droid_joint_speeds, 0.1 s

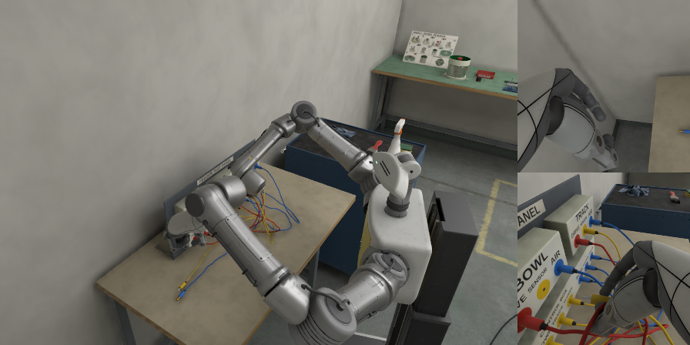R joints 115 48 -110 98 -92 100 7, 615 -224 213, 51 -15 -84, -37 -93 -5, 1, tips 18 38 123, 19 63 124, 7 48 68, -12 46 60. L joints 115 87 -80 87 -84 83 -134, 602 349 462, 5 -17 -98, -96 -29 0, 10, tips 17 -32 122, 18 -70 124, 7 -47 80, -11 -43 71. Torso joints 655. Base. Camera 245 1027 1171, 20 -81 -54, -97 -24 1

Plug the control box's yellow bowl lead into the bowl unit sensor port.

[-0.11, -0.03, -0.03, -0.30, -0.12, -0.10, -0.24, 1.00, 0.000, 0.000, 0.000, 0.000, 0.000, 0.000, 0.000, 0.000, 0.000, 0.000, 0.000, 0.000, 0.00, 0.00, 0.00, 0.00, 0.00, 0.00, 0.01, 0.90, 0.000, 0.000, 0.000, 0.000, 0.000, 0.000, 0.000, 0.000, 0.000, 0.000, 0.000, 0.000, 0.000, 0.000, 0.000, 0.00]
